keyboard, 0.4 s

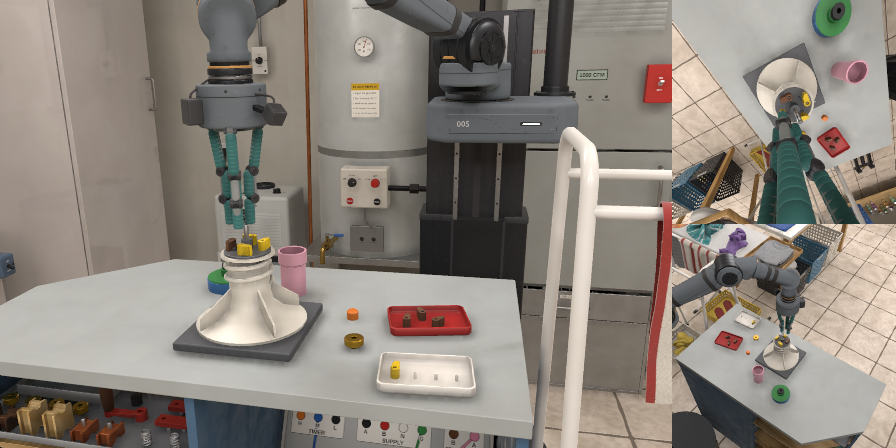R -153 234 869, -1 100 0, -4 0 100, 19. Camera 436, -1 28 96, 100 2 0

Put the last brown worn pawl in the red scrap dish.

> a4 r33 w7 e15
